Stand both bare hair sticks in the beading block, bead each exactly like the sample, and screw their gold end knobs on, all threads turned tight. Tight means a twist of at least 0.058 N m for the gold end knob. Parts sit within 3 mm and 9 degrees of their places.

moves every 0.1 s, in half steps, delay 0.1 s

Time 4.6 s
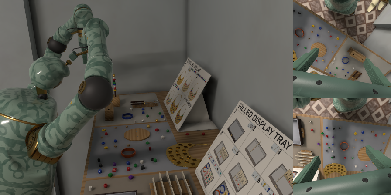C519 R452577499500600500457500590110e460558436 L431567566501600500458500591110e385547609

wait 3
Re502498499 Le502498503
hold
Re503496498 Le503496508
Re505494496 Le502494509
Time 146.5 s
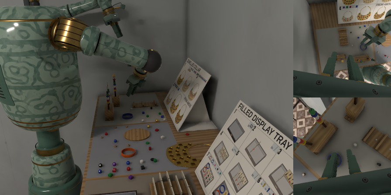C519 R472619617460587530561501579023e499557529 L461547660538592491475500403026e369516663

R559530533502568499500
R560530534502570499500
R563534535502568499500
R565536538502566499500
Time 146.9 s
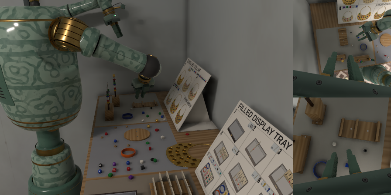C519 R485626624479587545591501540023e497562528 L461547660538592491475500403026e369516663

R564540536502562499500
R552540531500550497500
R539538520500536497500
R521532511
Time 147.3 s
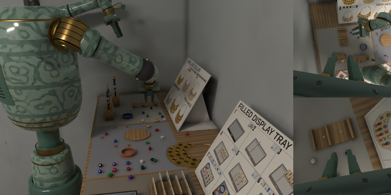C519 R498634631500587549600501499023e491567534 L461547660538592491475500403026e369516663

R505524503502506499500
R498512501502502499500
hold
hold
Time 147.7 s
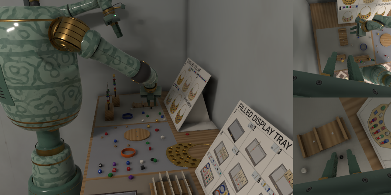C519 R501640633505587550600500490023e488569537 L461547660538592491475500403026e369516663

hold
hold
R497504500
R494510499
R494516499
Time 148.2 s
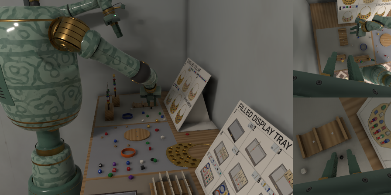C519 R500641633505587550600500490023e487569537 L461547660538592491475500403026e369516663

R494520499
R496518501
R497512500
hold
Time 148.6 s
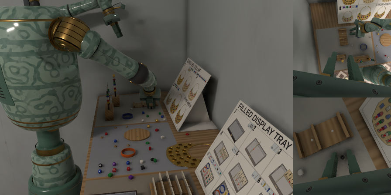C519 R499644633505587550600500490023e486571538 L461547660538592491475500403026e369516663

hold
R500500500500500500485
hold
hold
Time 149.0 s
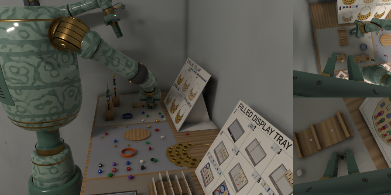C519 R499645633505587550600500490009e485571538 L461547660538592491475500403026e369516663

hold
R499498498
R499490498
R499480498
R493466498
